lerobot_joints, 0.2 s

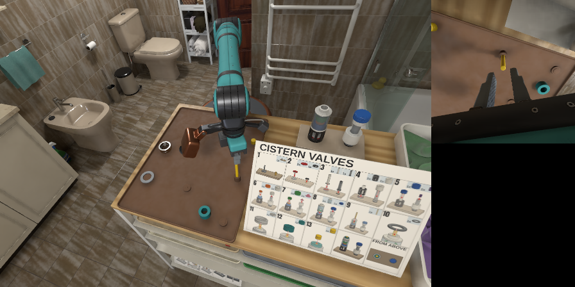R joints 9 19 69 0 92 78, 841 -122 141, 0 0 -100, 100 5 0, 25. Base. Camera 1304 -191 737, -67 2 -74, 15 98 -11
{"j1.pos": 8.9, "j2.pos": 19.3, "j3.pos": 68.9, "j4.pos": 0.1, "j5.pos": 91.6, "j6.pos": 78.3, "grip.pos": 23, "forward.pos": 0.0, "left.pos": 0.0, "turn_left.pos": 0.0}

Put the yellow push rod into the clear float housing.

{"j1.pos": 8.9, "j2.pos": 19.1, "j3.pos": 71.0, "j4.pos": 0.1, "j5.pos": 89.7, "j6.pos": 78.3, "grip.pos": 23, "forward.pos": 0.1, "left.pos": 0.1, "turn_left.pos": 0.0}
